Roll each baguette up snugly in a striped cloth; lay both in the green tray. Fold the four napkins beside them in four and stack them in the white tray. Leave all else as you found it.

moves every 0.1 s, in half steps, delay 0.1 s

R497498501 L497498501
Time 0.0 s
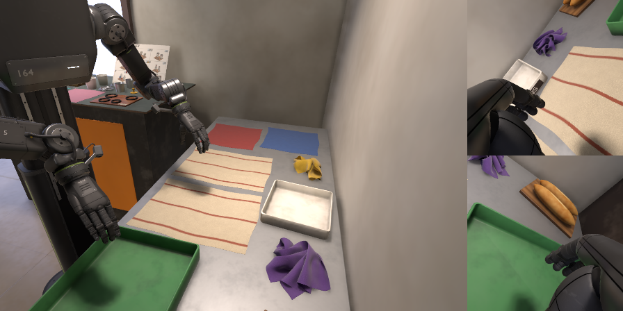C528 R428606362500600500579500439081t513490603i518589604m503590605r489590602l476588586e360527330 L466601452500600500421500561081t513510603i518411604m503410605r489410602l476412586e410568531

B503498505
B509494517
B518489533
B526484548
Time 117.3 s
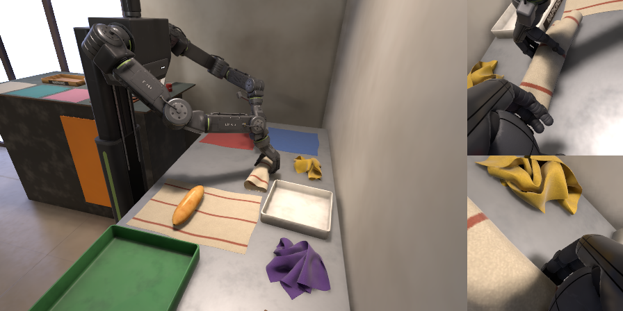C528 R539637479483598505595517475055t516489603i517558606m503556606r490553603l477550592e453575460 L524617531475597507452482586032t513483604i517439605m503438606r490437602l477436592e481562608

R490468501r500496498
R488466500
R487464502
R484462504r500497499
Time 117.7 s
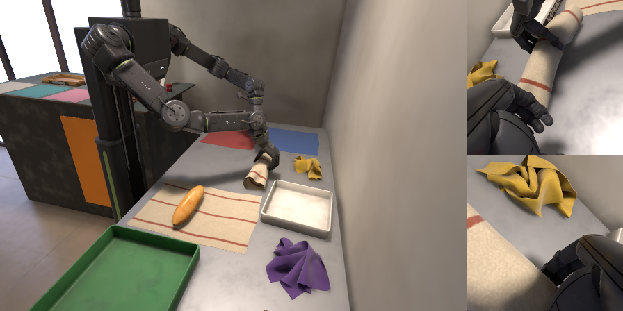C528 R538633480484599504595517475055t516489603i517558606m503556606r489553602l477550592e451576458 L524617531475597507452482586032t513483604i517439605m503438606r490437602l477436592e481562608

R479458504e496496472
R472456504e496492460
R464452506e495488453
R458452508e493486452
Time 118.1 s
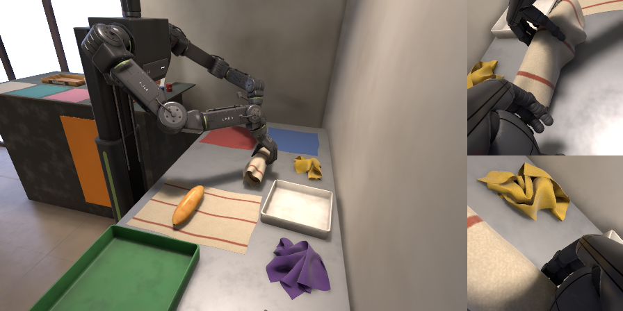C528 R535627481484599504595517474055t515489603i517558606m503556606r489553602l477550592e450576453 L524617531475597506452482586032t513483604i517439605m503438606r490437602l477436592e481562608

R454450510e495484453
R457454510e500480456
R463458508e504474458
R473468507e509472466
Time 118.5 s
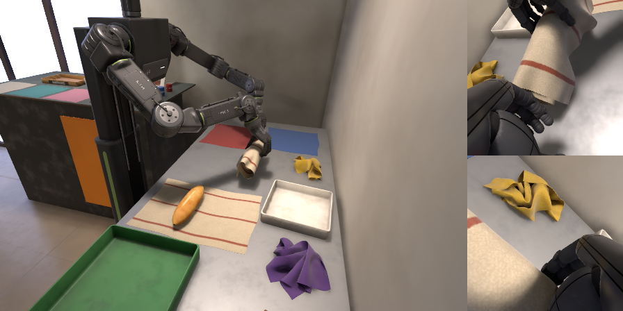C528 R528619482484599504595516474055t515489603i517558606m503556606r489553602l477550592e448574445 L524617531475597507452482586032t513483604i517439605m503438606r490437602l477436592e481562608

R479478504e511472474
R487486502e509480484
Re507488492
hold
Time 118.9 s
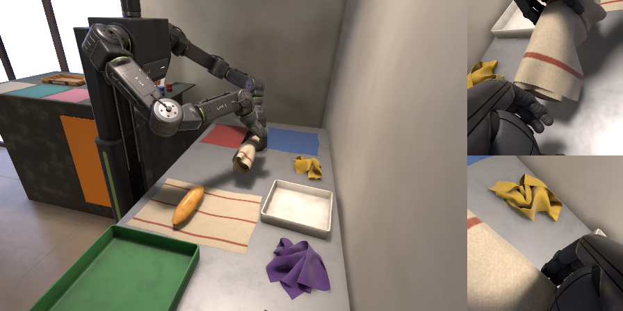C528 R525615483484599504595517474055t515489603i517558606m503556606r489553602l477550592e449570440 L524617531475597507452482586032t513483604i517439605m503438606r490437602l477436592e481562608

hold
hold
hold
hold
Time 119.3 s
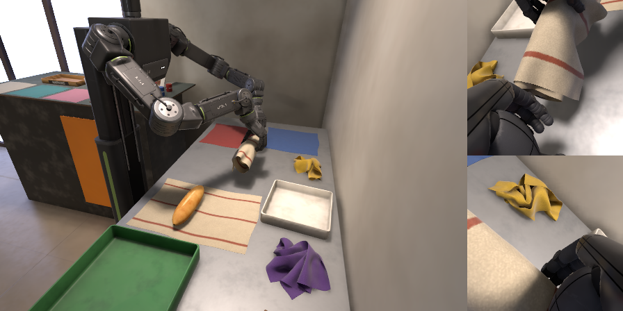C528 R524614483483598505595517475055t515489603i517558606m503556606r489553602l477550592e449570439 L524617531475597507452482586032t513483604i517439605m503438606r490437602l477436592e481562608

hold
hold
hold
hold
R498498499
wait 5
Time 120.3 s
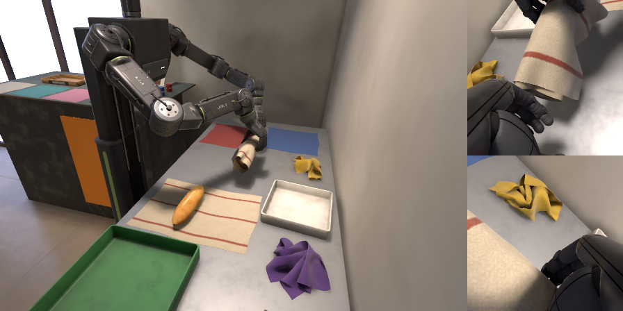C528 R524614483483598505595517475055t515489603i517558606m503556606r489553602l477550592e449570439 L524617531475597507452482586032t513483604i517439605m503438606r490437602l477436592e481562608

hold
hold
hold
hold
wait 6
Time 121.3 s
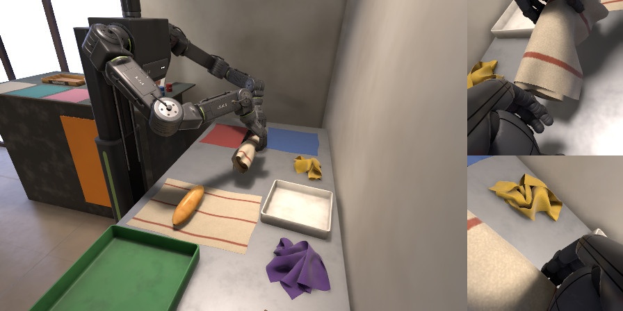C528 R524614483483599505595517475055t515489603i517558606m503556606r489553602l477550592e449570439 L524617531475597507452482586032t513483604i517439605m503438606r490437602l477436592e481562608

hold
hold
hold
hold
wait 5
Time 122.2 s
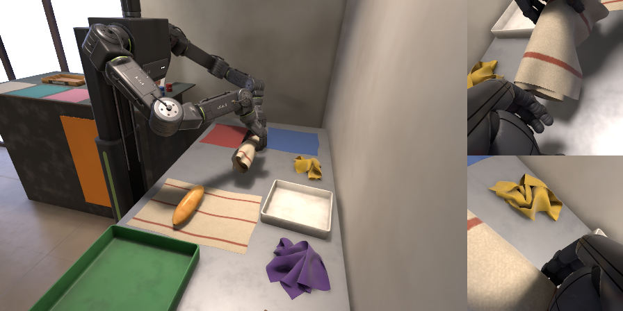C528 R524614483483598505595517475055t515489603i517558606m503556606r489553602l477550592e449570439 L524617531475597507452482586032t513483604i517439605m503438606r490437602l477436592e481562608

hold
hold
hold
hold
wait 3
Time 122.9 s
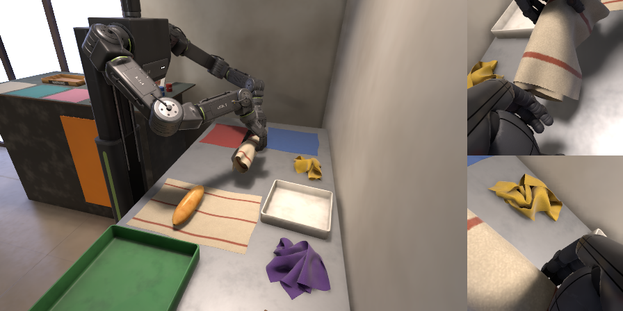C528 R524614483483599505595517475055t514489603i517558606m503556606r489553602l477550592e449570439 L524617531475597507452482586032t513483604i517439605m503438606r490437602l477436592e481562608

hold
hold
B499496500
B498488500
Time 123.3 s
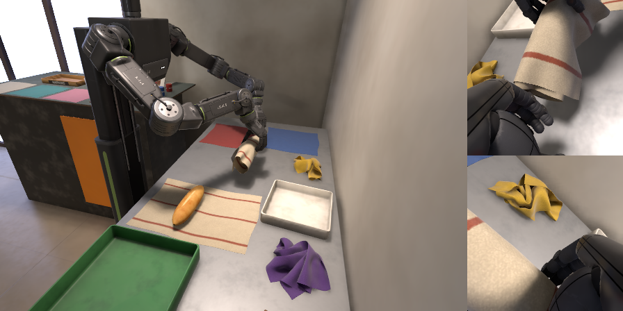C528 R524614483483598505595517475055t514489603i517558606m503556606r489553602l477550592e449569439 L524617531475597507452482586032t513483604i517439605m503438606r490437602l477436592e481562608

B496477500
B494465499
B492455499
B491448500
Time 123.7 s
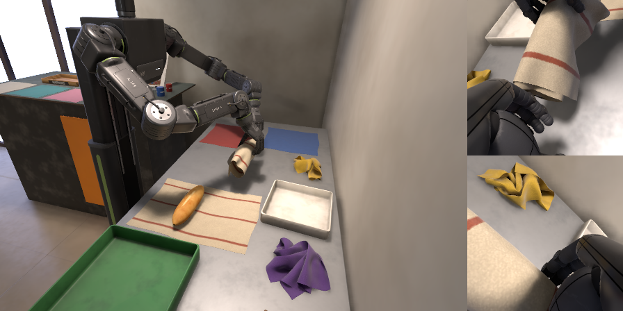C528 R520614473483598504595517474055t514489603i517558606m503556606r489553602l477550592e445570430 L520617521475597506452482586032t513483604i517439605m503438606r490437602l477436592e477562599

B490442500
B489438499
B488435499
B488435499
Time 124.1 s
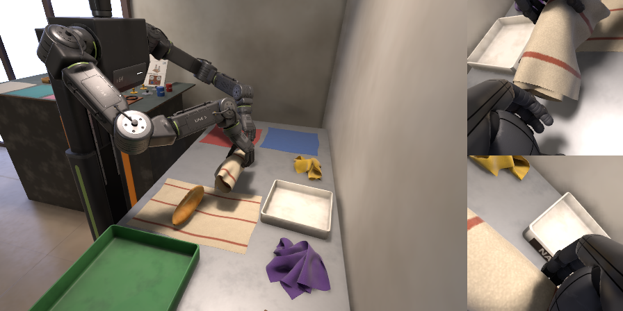C528 R508614449483598505595517474055t514489603i517558606m503556606r489553602l477550592e435570408 L508617497475597507452482586032t513483604i517439605m503438606r490437602l477436592e467562577

B489437499
B490441499
B491446500
B492454500
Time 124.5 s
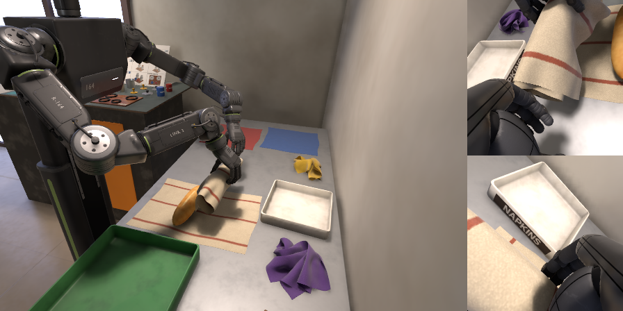C528 R497614423484599505595517474055t514489603i517558606m503556606r489553602l477550592e423569383 L497617471475597507452481586032t513483604i517439605m503438606r490437602l477436592e455562551

B493463500
B495474500
B497485500
hold
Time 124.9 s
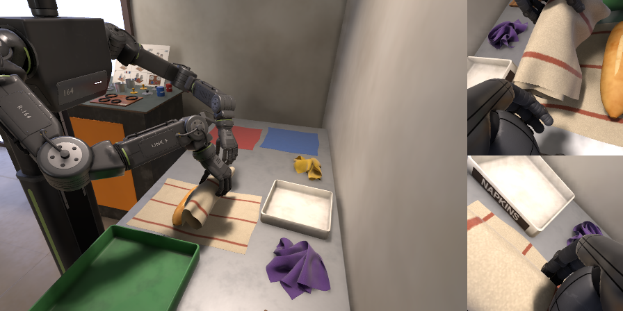C528 R490614410484599505595517474055t514489603i517558606m503556606r489553602l477550592e416569368 L490617458475597507452481586032t513483604i517439605m503438606r490437602l477436592e448562536

hold
hold
hold
hold
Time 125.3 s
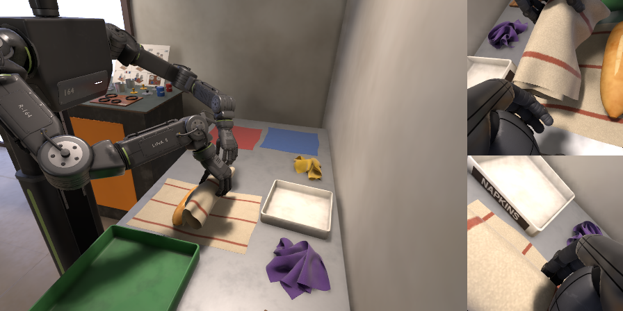C528 R490614410483598504595517474055t514489603i517558606m503556606r489553602l477550592e415569367 L491617458475596507452482586032t513483604i517439605m503438606r490437602l477436592e447562535

hold
hold
R497498494
R494496487e500488484
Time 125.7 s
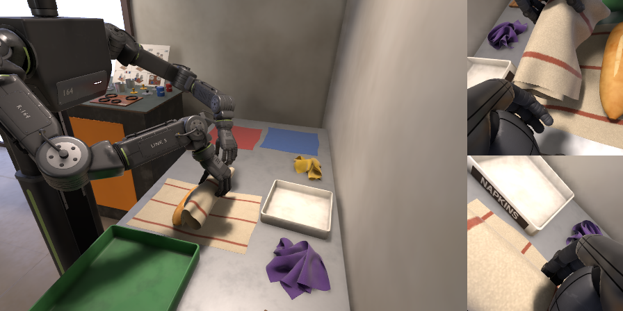C528 R490614410483599505595517474055t514489603i517558606m503556606r489553602l477550592e415569367 L490617458475597507452482586032t513483604i517439605m503438606r490437602l477436592e447562535

R488496472e496480467
R483494458e492470454
R477492440e487460439
R474492426e482450429
